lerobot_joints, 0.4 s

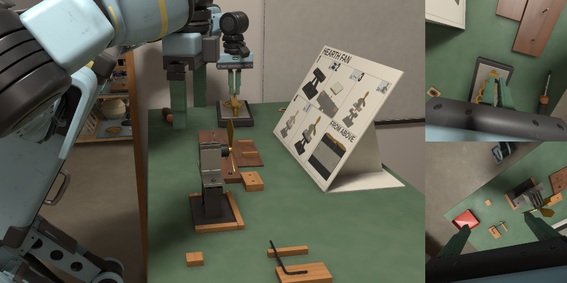R joints 5 109 61 123 -56 106 -108, 345 -342 255, 0 0 -100, 34 94 0, 110. L joints 142 54 -103 96 102 -91 128, 537 327 121, 0 0 -100, -100 5 0, 8. Torso joints 336. Base. Camera 295 -996 440, 12 93 -34, 99 -13 -2
{"right_j1.pos": 5.5, "right_j2.pos": 109.2, "right_j3.pos": 61.3, "right_j4.pos": 123.4, "right_j5.pos": -55.7, "right_j6.pos": 106.1, "right_j7.pos": -107.7, "right_grip.pos": 100, "left_j1.pos": 141.6, "left_j2.pos": 54.2, "left_j3.pos": -103.4, "left_j4.pos": 95.9, "left_j5.pos": 101.6, "left_j6.pos": -91.4, "left_j7.pos": 127.9, "left_grip.pos": 7, "t1.pos": 335.6, "forward.pos": 0.0, "left.pos": 0.0, "turn_left.pos": 0.0}

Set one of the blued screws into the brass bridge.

{"right_j1.pos": 5.5, "right_j2.pos": 109.1, "right_j3.pos": 61.3, "right_j4.pos": 123.5, "right_j5.pos": -55.7, "right_j6.pos": 106.1, "right_j7.pos": -107.7, "right_grip.pos": 100, "left_j1.pos": 141.5, "left_j2.pos": 55.2, "left_j3.pos": -105.7, "left_j4.pos": 94.4, "left_j5.pos": 101.1, "left_j6.pos": -89.6, "left_j7.pos": 126.5, "left_grip.pos": 0, "t1.pos": 335.8, "forward.pos": 0.0, "left.pos": 0.0, "turn_left.pos": 0.0}
